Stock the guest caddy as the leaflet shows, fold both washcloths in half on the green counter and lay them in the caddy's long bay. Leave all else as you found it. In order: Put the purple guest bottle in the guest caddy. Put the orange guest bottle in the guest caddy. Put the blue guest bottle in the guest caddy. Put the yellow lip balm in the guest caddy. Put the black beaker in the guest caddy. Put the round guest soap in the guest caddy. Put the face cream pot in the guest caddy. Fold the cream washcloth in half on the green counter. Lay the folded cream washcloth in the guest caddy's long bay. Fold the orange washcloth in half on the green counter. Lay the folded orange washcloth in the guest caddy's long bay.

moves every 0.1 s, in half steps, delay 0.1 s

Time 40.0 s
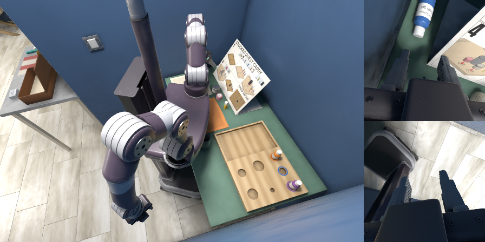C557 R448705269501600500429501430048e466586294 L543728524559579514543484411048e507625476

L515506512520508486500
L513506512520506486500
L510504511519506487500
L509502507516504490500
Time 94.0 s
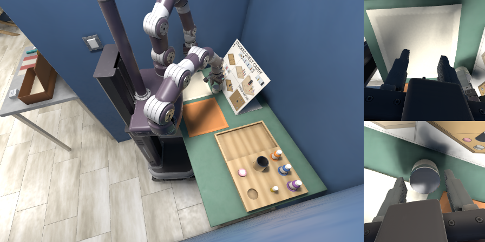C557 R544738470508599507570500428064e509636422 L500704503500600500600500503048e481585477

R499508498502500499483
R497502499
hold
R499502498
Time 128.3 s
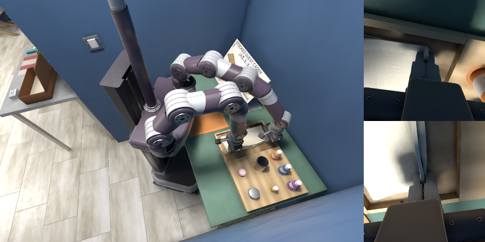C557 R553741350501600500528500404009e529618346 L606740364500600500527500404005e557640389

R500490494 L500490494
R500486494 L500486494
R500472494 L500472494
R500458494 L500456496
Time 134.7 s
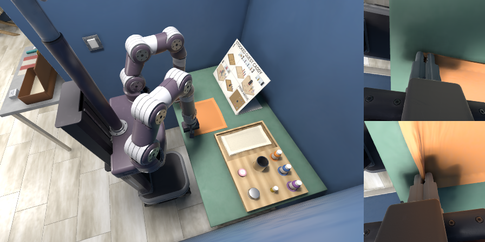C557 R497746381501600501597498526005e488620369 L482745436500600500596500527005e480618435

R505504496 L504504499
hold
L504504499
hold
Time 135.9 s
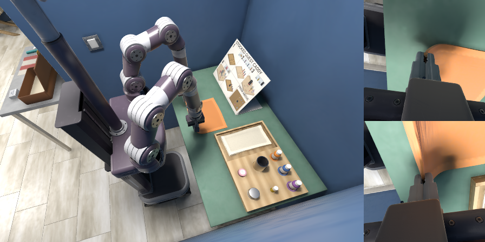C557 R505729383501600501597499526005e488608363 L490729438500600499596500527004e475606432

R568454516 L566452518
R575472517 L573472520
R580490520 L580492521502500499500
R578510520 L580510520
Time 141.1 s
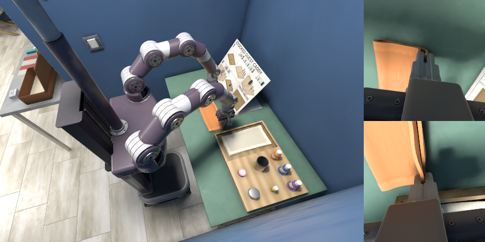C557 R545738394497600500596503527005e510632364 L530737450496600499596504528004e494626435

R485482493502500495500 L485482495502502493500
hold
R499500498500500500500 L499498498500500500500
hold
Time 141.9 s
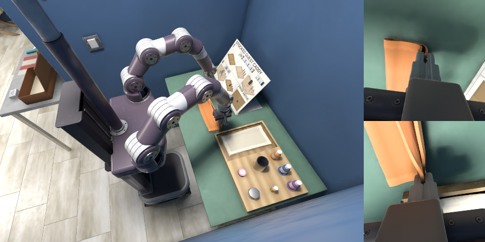C557 R542735393500600501596499527005e507625363 L527734449500600500596501528004e490620434

R495484498 L497484497
R483458494499502498500 L490458495500502500500
R471432490499506498500 L480432492500506500500
R460414485500508500500 L473414491500508500500
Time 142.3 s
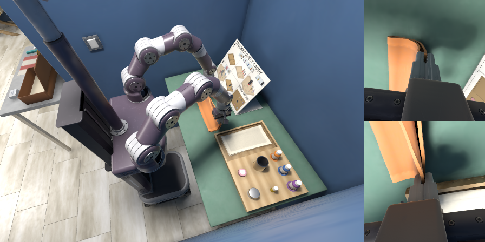C557 R541730392501600501596499526005e505621363 L526729448500600500596500527004e489616433

R450412480501510502500 L472410487500510500500
R442420475499514503500 L472418483501514502500
R431432470499520503500 L474432476501520502500
R420446463499526503500 L474446471501526502500
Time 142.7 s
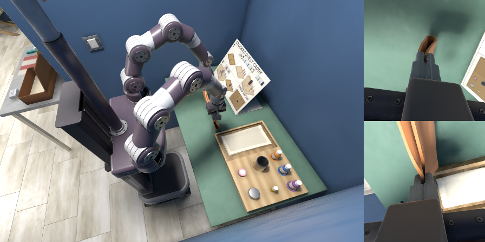C557 R530713388502600501598498518005e496605357 L520711446500600500598500518004e480602430

R415462459499530503500 L476462464498530501500
R412478458501534502500 L478474459498532501500
R413490460501534502500 L480486458500532500500
R415494461499532503500 L482492458500532500500
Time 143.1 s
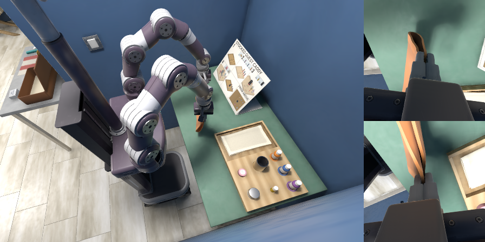C557 R513706380502600501600498496005e484593350 L516704438500600500600500497004e474595424

R416496463499532503500 L482496456500534500500
R417496465501534502500 L480496452498534501500
R422498467501532502500 L483494455498530501500
R433498474499526503500 L485494461500524500500
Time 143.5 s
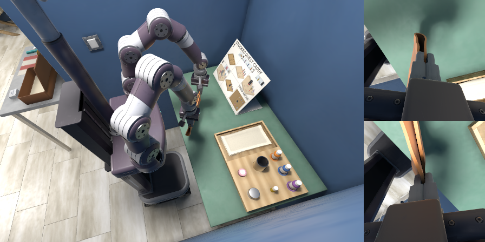C557 R496705373502600501596499473005e475587345 L512703429500600500596500473004e471592419

R453498481499518503500 L490496472500518500500
R478498491 L493498488
hold
hold
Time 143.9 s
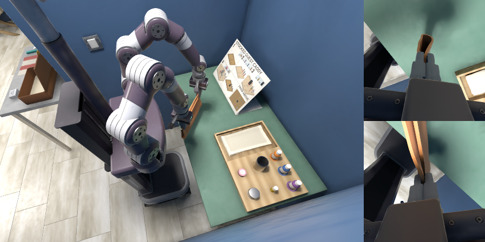C557 R488705370501600501593499464005e469585343 L510703424500600500593500463004e469591416

R497500499500502500500
R497500499
hold
hold
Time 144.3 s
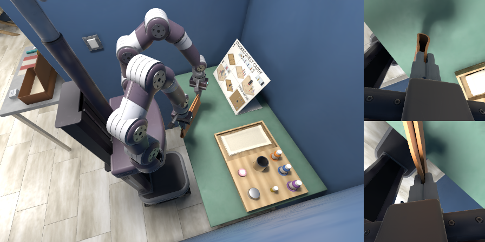C557 R488705370501600501593499463005e469585343 L510703424500600500593500463004e469591416

hold
B503502495
B509505484
B517509469
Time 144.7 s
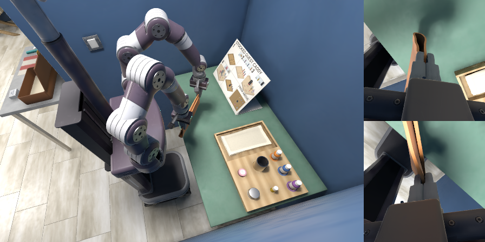C557 R488705370501600501593499462005e470586343 L511703424500600500593500463004e470591417

B525512455
L505502502 B531516443
B537518433
B540519428
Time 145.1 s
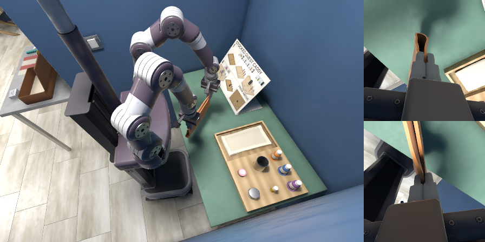C557 R499705369501600501586499449005e476586345 L529703419500600500587500450004e485591418

B541520425
B541520425
B539518430
B535516437
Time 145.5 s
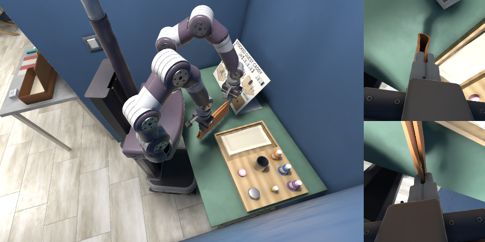C557 R515705365501600500573500432005e486586347 L555703407500600500574500432004e511591416

B529515446
B522512458
B515508473
B507503488
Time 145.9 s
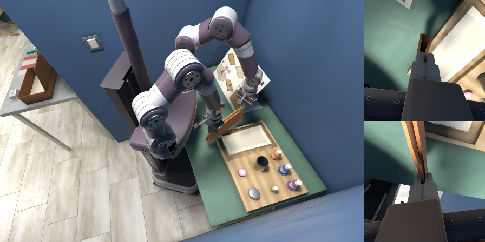C557 R525705360501600500562500422005e494585346 L571703396500600500563500422004e530590410

hold
hold
hold
hold
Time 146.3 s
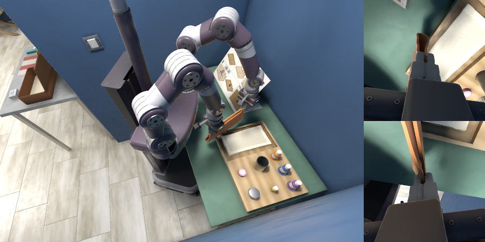C557 R525705360501600500562499421005e495585346 L571703395500600500562500422004e532590409

hold
hold
hold
hold
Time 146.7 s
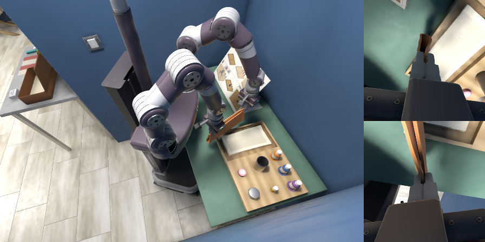C557 R525705360501600500562500421005e496586346 L572703395500600500562500422004e532591409

hold
hold
hold
hold
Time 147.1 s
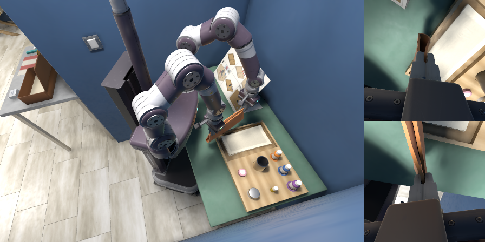C557 R525705360501600500562499421005e496586346 L572703395500600500562500422004e532591409

hold
hold
hold
hold
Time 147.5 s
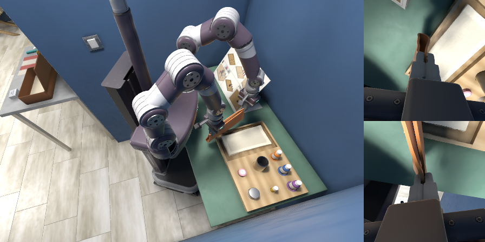C557 R525705360501600500562499421005e496586346 L572703395500600500562500422004e532591409

hold
hold
hold
R512502515500510500500 L523502500500510500500
R526504531500520500500 L549504499500520500500
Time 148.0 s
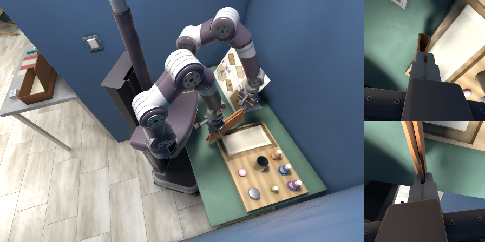C557 R525705360501600500562499421005e496586346 L572703395500600500562500422004e532591409

R539506541500526500500 L565508497500526500500
R545508547502528499500 L573510496501528497500
R546508549502530499500 L573510496501528497500
R548508548502530499500 L573510495499530498500
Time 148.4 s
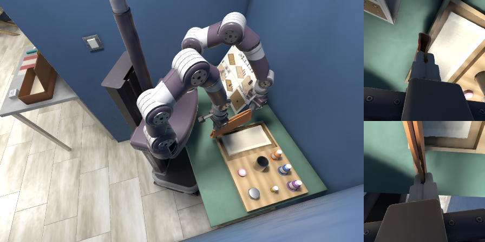C557 R533706367501600500548499412005e501589351 L584705395499600500548500412004e541596408

R546516538502528499500 L566516488499528498500
R543526525502524499500 L558526479501522497500
R532538495 L540536464501514497500
R520546463 L523546453
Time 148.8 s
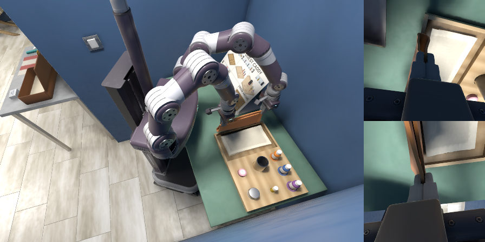C557 R543710376501600500529500404005e509595356 L599709392499600500530500405004e550605406

R514548446499502498500 L512546446
R511546443499502498500 L512544445
R513544444 L512544445
R514546446 L512546446
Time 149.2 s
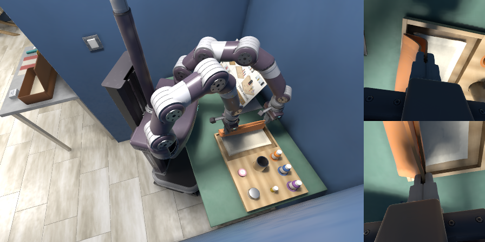C557 R547720367501600500527500404005e516601354 L603719382500600501528501404004e555615399

R514548446 L513546448
R513548448 L512546451
R509544454 L509542456
R508540463 L508538465
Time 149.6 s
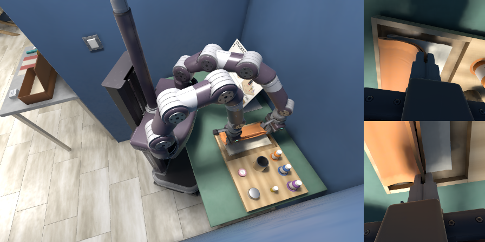C557 R550731356501600501527500404005e523608348 L607729371500600501528501404004e559627393

R506534470 L505534473
R504530477 L504530477
R501518487 L502516489
hold
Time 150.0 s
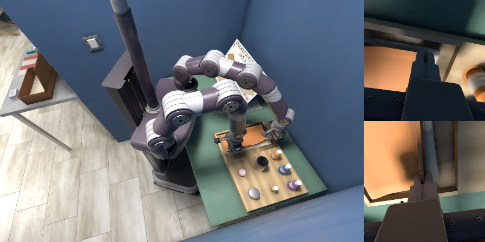C557 R552738349501600501527500404005e528615345 L608737364500600500528501404004e560636389

hold
L498498501
hold
hold
